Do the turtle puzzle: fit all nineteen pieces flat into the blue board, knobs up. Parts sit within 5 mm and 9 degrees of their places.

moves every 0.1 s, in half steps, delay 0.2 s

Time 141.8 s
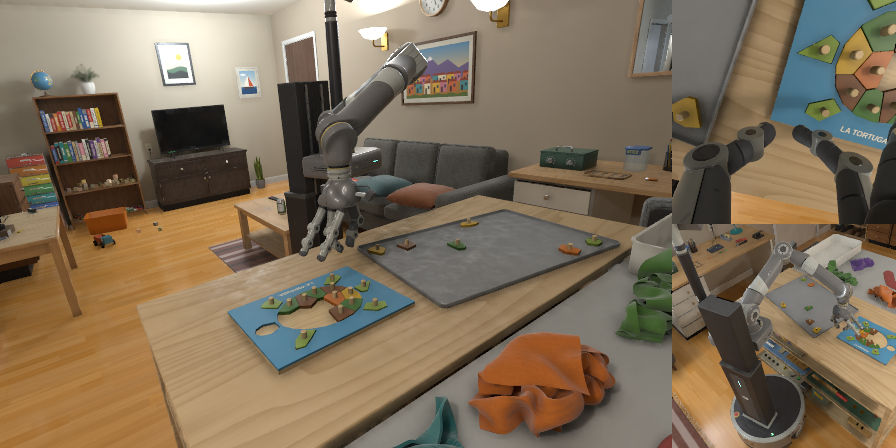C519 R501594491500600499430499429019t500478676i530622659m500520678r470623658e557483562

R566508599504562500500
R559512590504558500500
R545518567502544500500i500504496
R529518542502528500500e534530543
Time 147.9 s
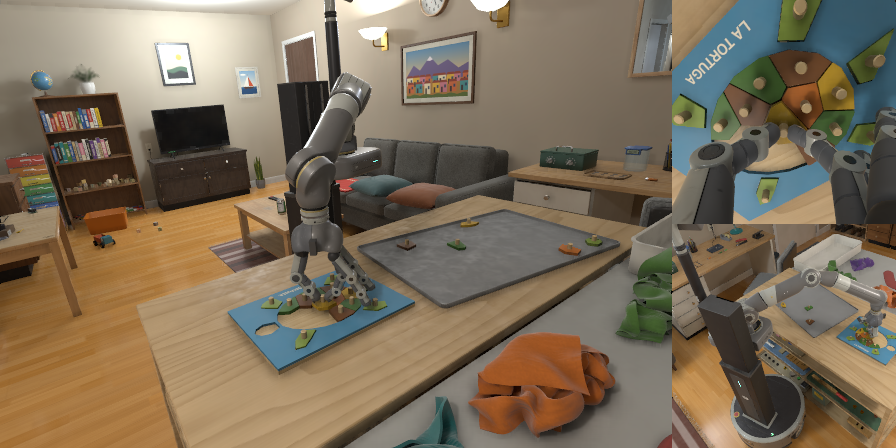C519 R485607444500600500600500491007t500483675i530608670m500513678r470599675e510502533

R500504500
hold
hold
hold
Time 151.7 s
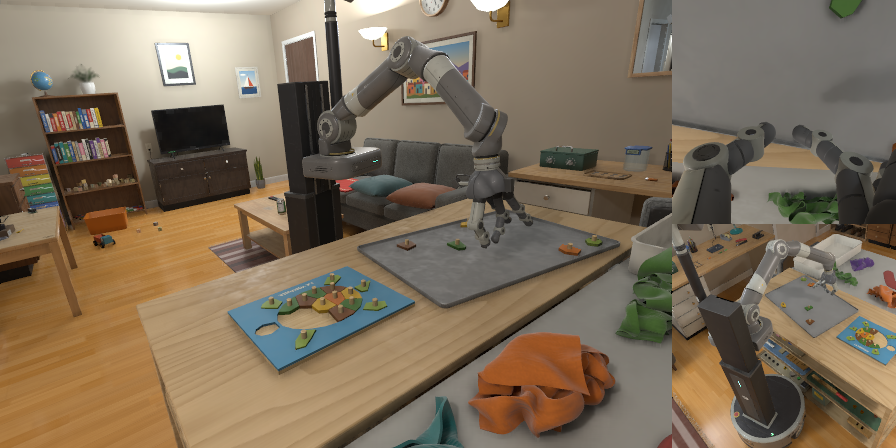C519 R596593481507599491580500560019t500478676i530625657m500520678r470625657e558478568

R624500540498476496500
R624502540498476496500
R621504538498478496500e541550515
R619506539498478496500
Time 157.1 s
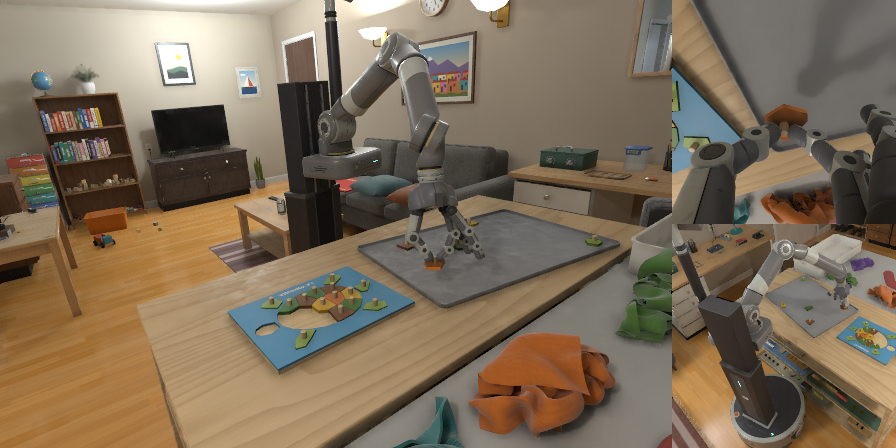C519 R551596465501599483600500503007t500484676i530594676m500514678r470598675e549476562

R380500457498532500500e463520463
R380500459498532502500
R380498459500534500500
R378500460500534500500
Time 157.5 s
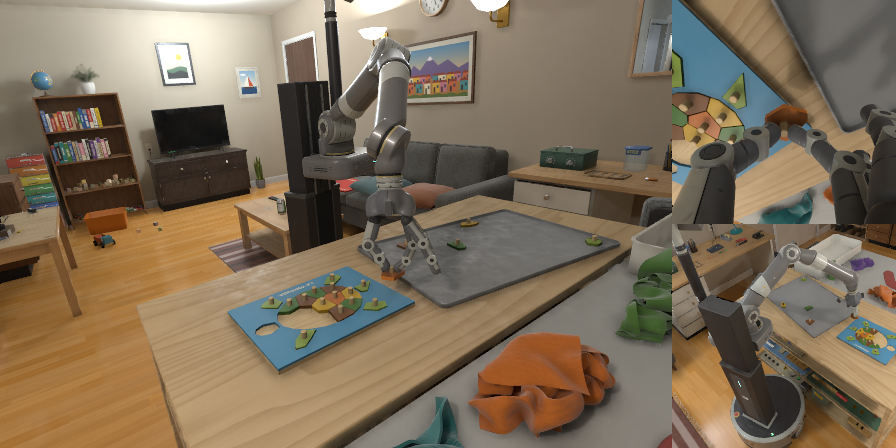C519 R523596455497598483598499479007t500484676i530594676m500514678r470598675e541480554

R378502460498532500500
R382504459498532500500
R387506461500530500500e446550458
R395512464500528500500
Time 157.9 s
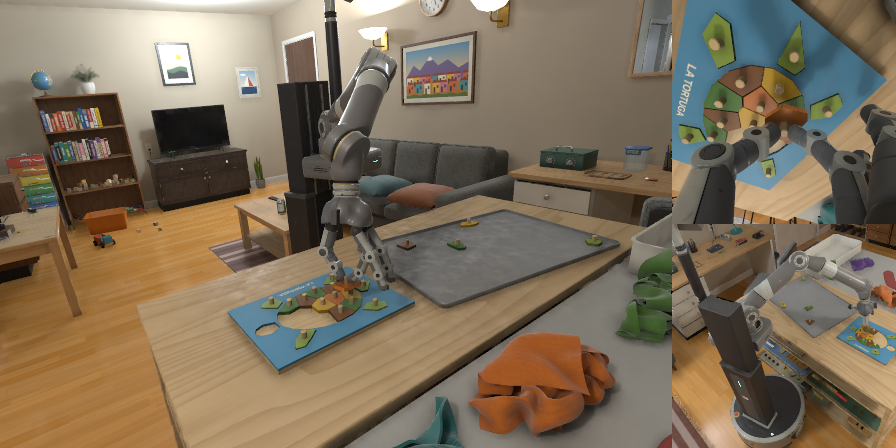C519 R496596446493598484589499454007t500484676i530594676m500514678r470598675e530486544

R422516474498520500500
R451516484498512502500
R477510492498506502500
R494504496498502500500
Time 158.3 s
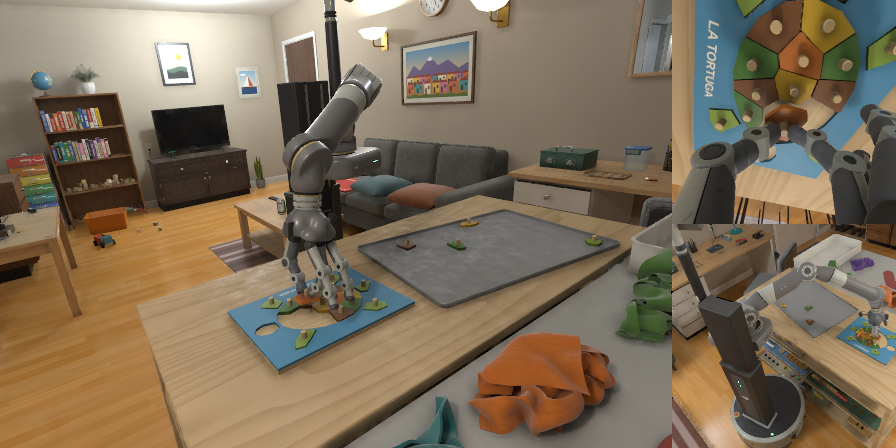C519 R476599439490599486579500439007t500484676i530594676m500514678r470598675e518497536

R500498500
hold
hold
hold
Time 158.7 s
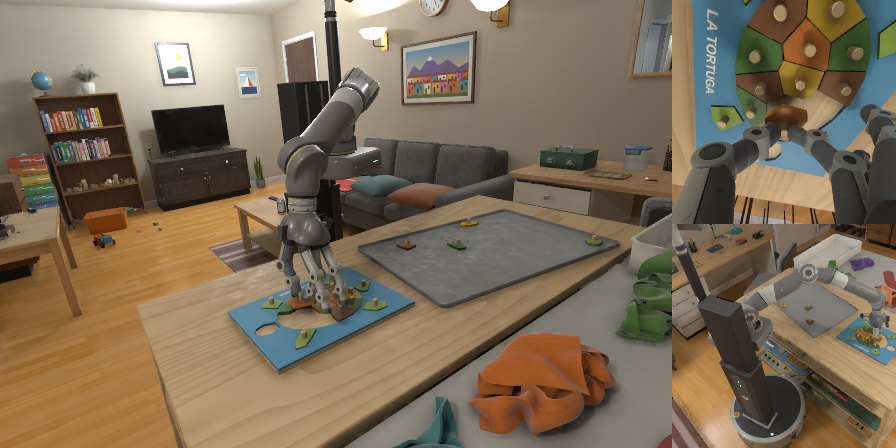C519 R474600439490598486578499437007t500484676i530594676m500514678r470598675e516499535

R500500502
hold
hold
hold
R500512500500502500500
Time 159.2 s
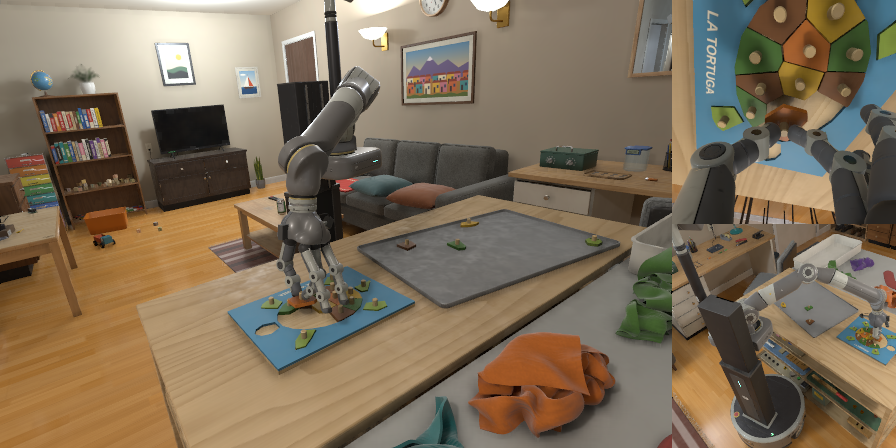C519 R474600439489598486578499437007t500484676i530594676m500514678r470598675e516499535

R502524498500504500500
R502526498500504500500
R500518500
R500514502
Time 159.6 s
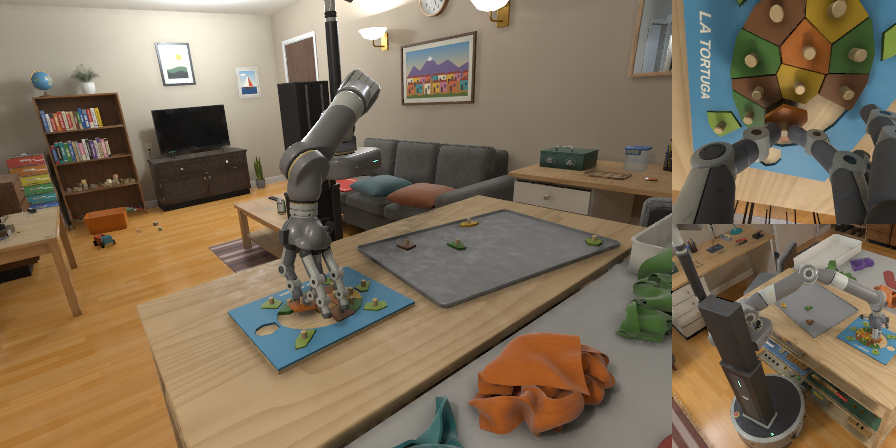C519 R475603439489598486577499436007t500484676i530594676m500514678r470598675e516501535

R500512500
R500510500
R500508502
R500506504
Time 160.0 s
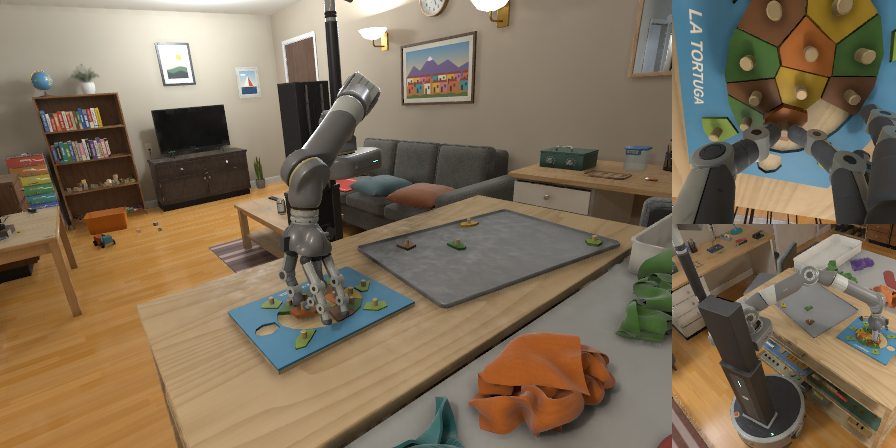C519 R474607439489598486576499435007t500484676i530594676m500514678r470598675e516503534

R500504502
R500502502
hold
hold
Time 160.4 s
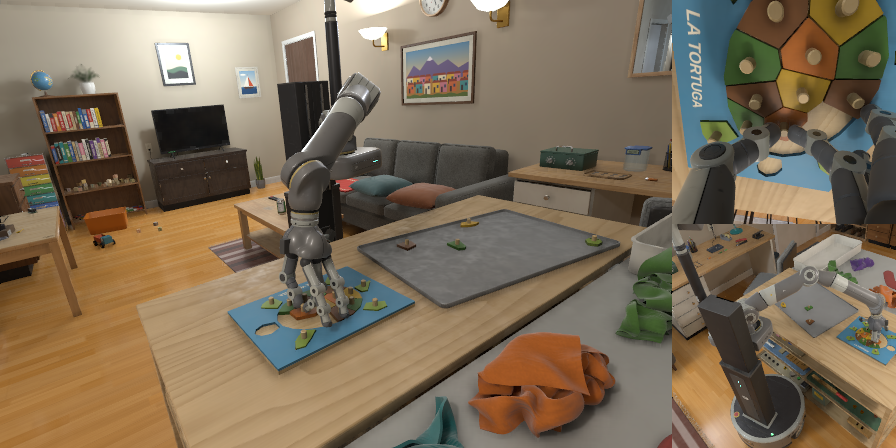C519 R474608439489598486576499435007t500484676i530594676m500514678r470598675e516503534

hold
Rt500504498m500493497
Rt500499500m500499500
Rt500498500m500501500
Rt500497500m500503500
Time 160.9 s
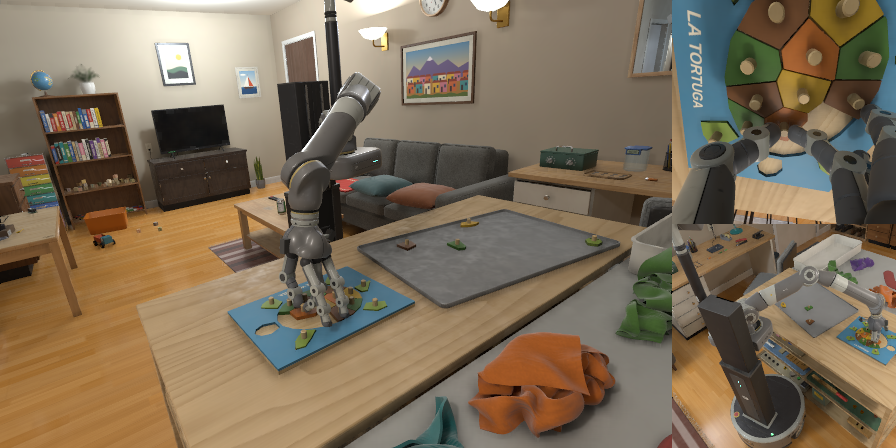C519 R474608439489598486576499435007t500484676i530594676m500514678r470598675e516503534

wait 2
R500492500t500496500m500503500
R500474500t500496500
R510460503502502500500i500511494r500510494
R529456510502506498500i500517491r500516490
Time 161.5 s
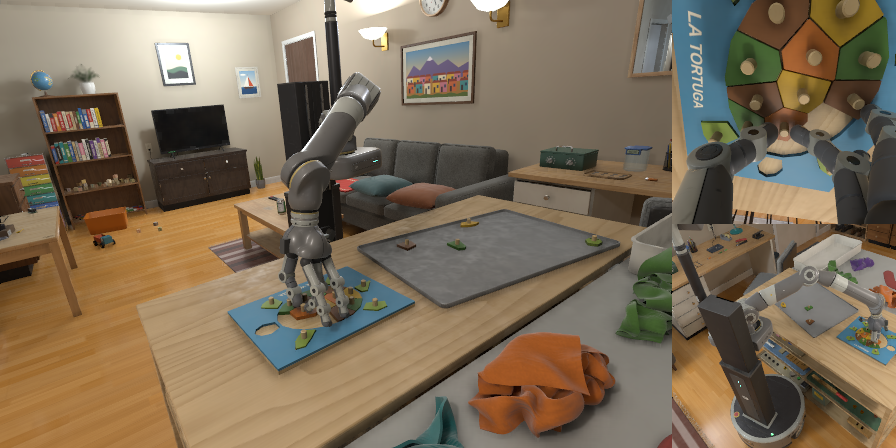C519 R474607439489598486576499435014t500481675i530594676m500518678r470598675e516502534

R556462520504512498500i500517490r500516490e544476519
R587468533506518496500i500516489r500516489e564476527
R610476541506522494500i500514490r500511491
R620484545506526494500i500511492r500508493
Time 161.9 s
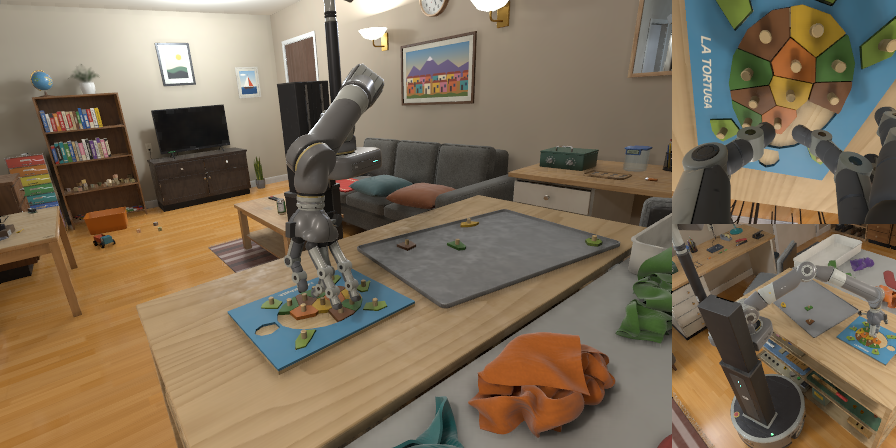C519 R481599442490599488573499432019t500478675i530609669m500520678r470612667e521497537

R624492546507526493500i500506495
R624498546507526493500
R624500546505526492500i500501499e565492539
R624500548505526492500i500503497e563496539
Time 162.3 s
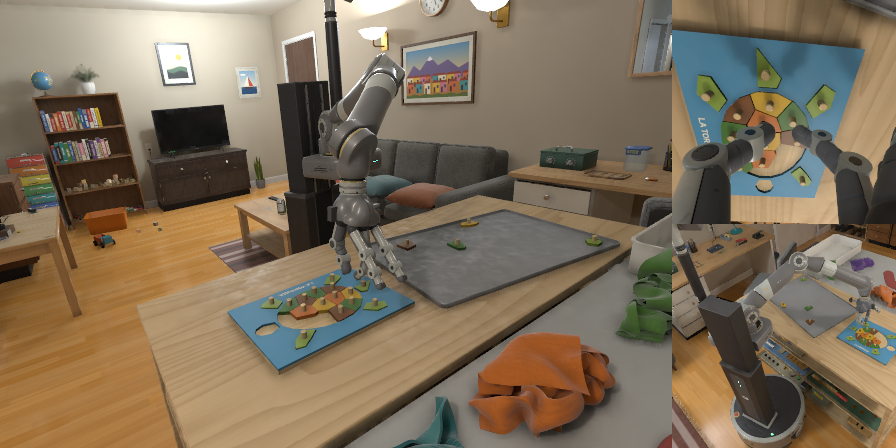C519 R507595451493600493559498419019t500478675i530624658m500520678r470623658e537491545

R624500548505526492500e557496540
R624500546505526490500e554498542
R624500548505526490500e552500542
R622500546503526490500i500504496e550498544
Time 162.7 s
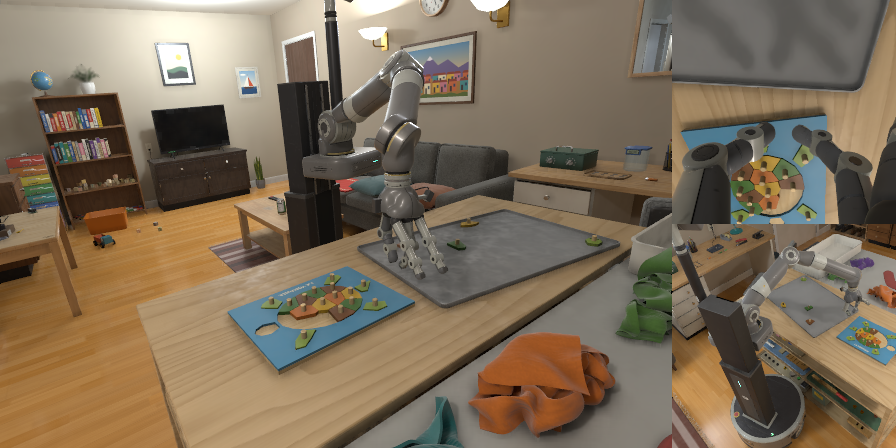C519 R534595462498600497541498409019t500478675i530622659m500520678r470624657e551489554

R622500546503524490500e548500546
R622502548503524490500
R624502548501526490500
R624500546499526490500
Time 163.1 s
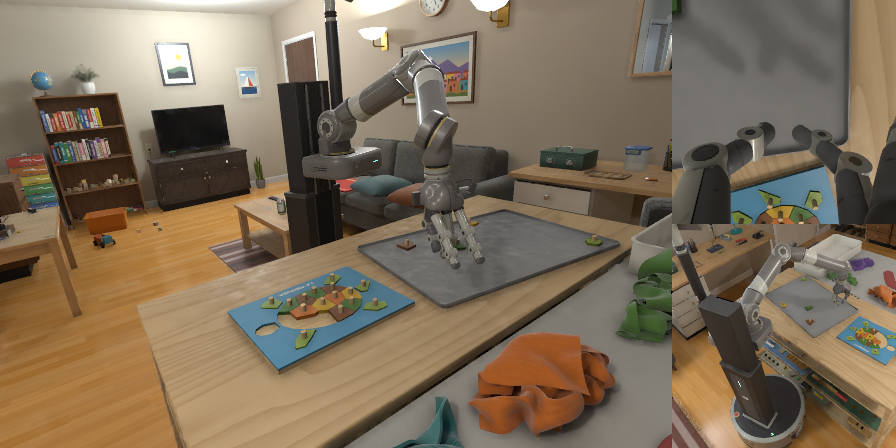C519 R562595472506600499522498402019t500478675i530622659m500520678r470624657e563489565

R622500548499526490500
R622500548499526490500e542514553
R622500546499526490500e543518555
R624500548499524490500e538518553
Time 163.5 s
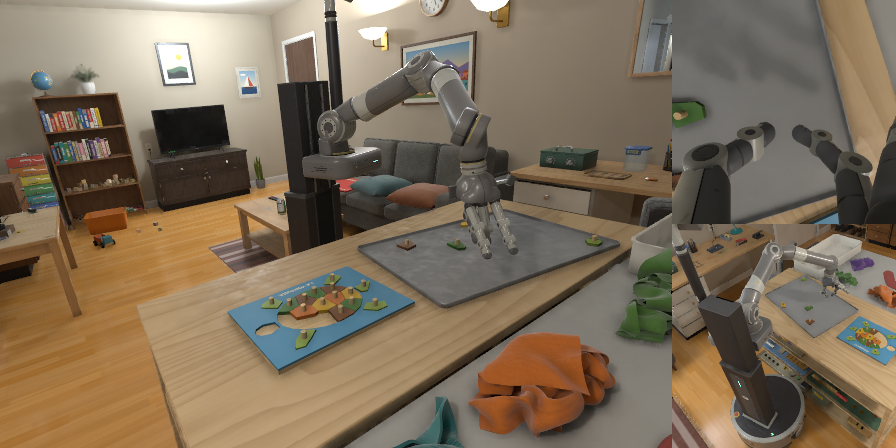C519 R590595483512599497501497400019t500478675i530622659m500520678r470624657e573489576

R624500548497524490500e534518553
R624500548497526490500e534526553
R622500548497526490500e532530554
R622500548495526490500e530532552
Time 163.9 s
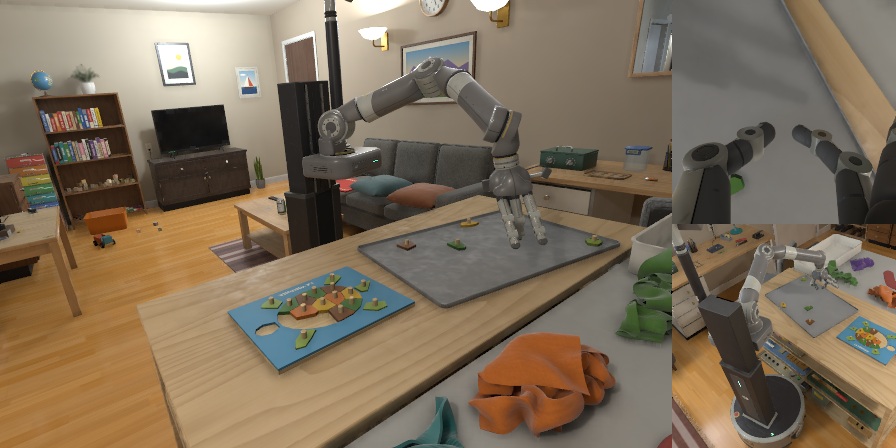C519 R618595494518598493481497402019t500478675i530622659m500520678r470624657e581494588

R624500548495526490500e528538548
R624502548495526488500e525544542
R620506547495526490500e521552538
R614510545493524491500
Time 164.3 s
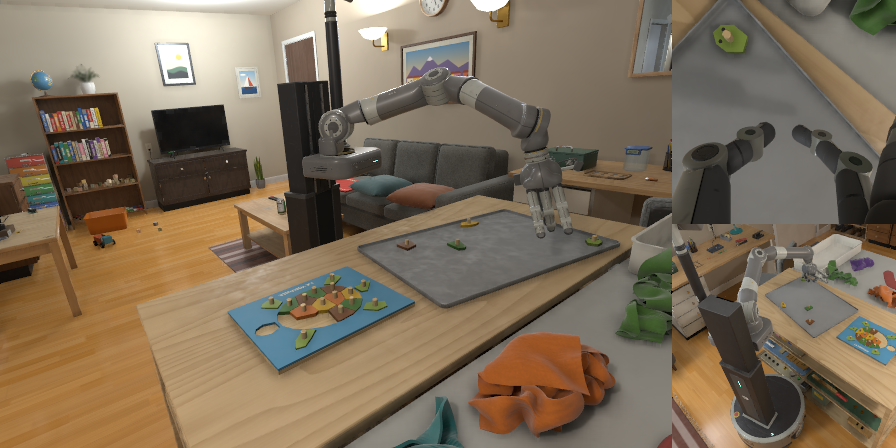C519 R646595504522597487461496408019t500478675i530622659m500520678r470624657e588502599

R595514537495520492500
R566518525498514494500
R537514511498508494500
R514506503498502496500
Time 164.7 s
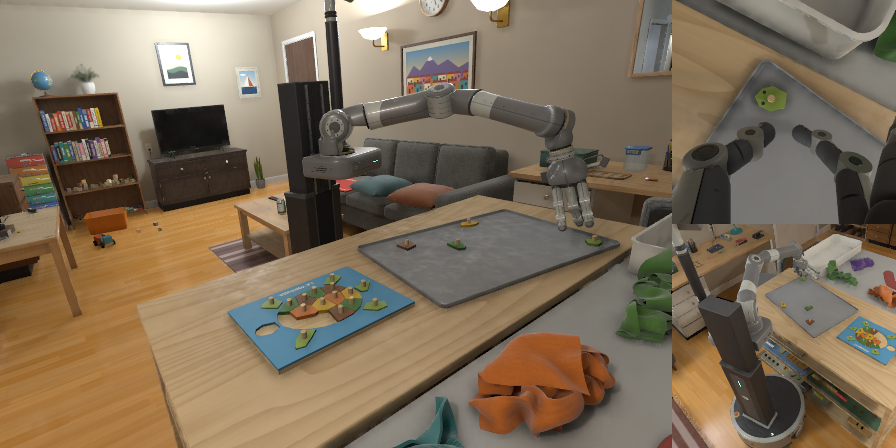C519 R670597514524595479444496417019t500478675i530622659m500520678r470624657e592514604

hold
hold
hold
hold
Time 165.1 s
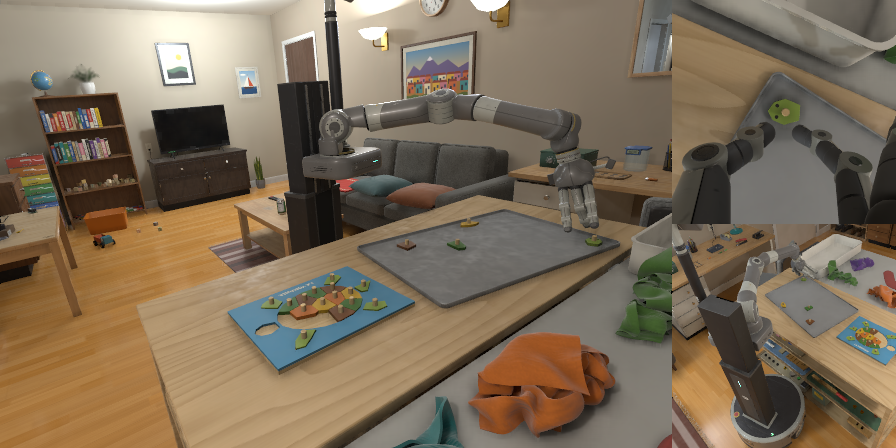C519 R675599516525594477441496419019t500478675i530622659m500520678r470624657e593518604

hold
R498500498
hold
hold
hold
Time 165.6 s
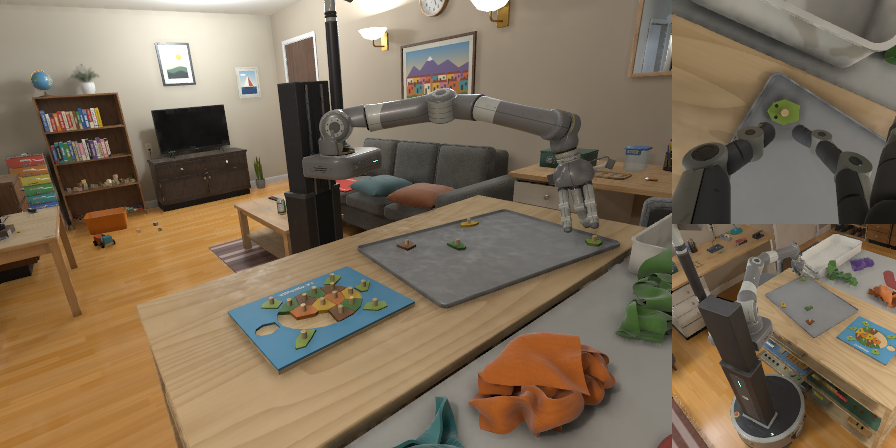C519 R675599515526594477442496419019t500478675i530622659m500520678r470624657e593517604

R513516487
R526532476
R520540478
R509532491t500499500i500503498m500499500
R504520500t500502499i500501499m500495498r500499501
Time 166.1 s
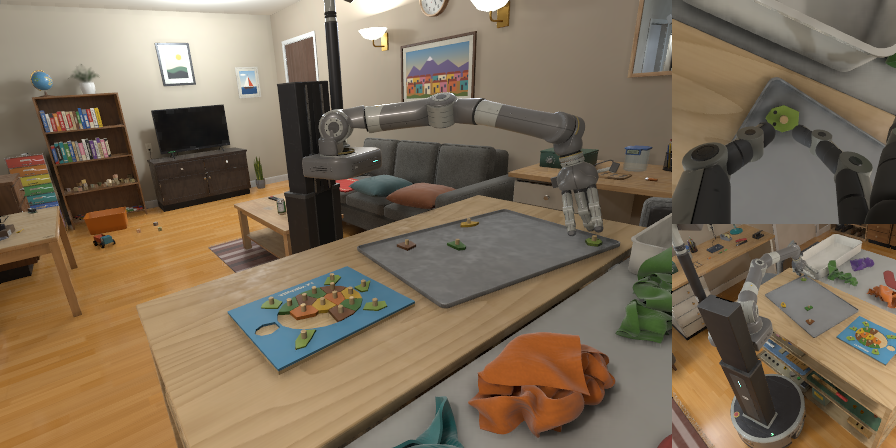C519 R678602513525594477441496419019t500478675i530622659m500520678r470624657e592522598

R502516500t500502500i500502498m500497500r500501499
R500512498t500504500m500496500
Rt500503501m500497501r500501499
Rt500503501m500496501
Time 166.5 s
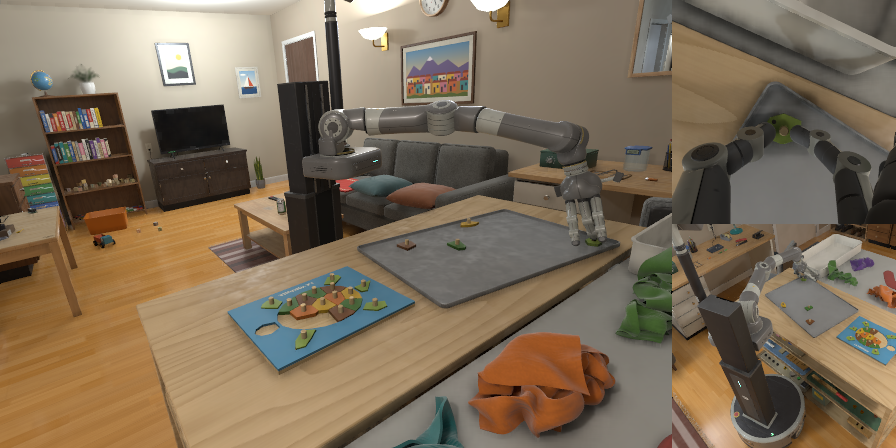C519 R679608512525594477442496419015t500478675i530624658m500517677r470624658e591527594

Rt500504500m500495500
Rt500505500m500500499
Rt500501500m500497499
Rt500503499i500497502m500492497r500497503
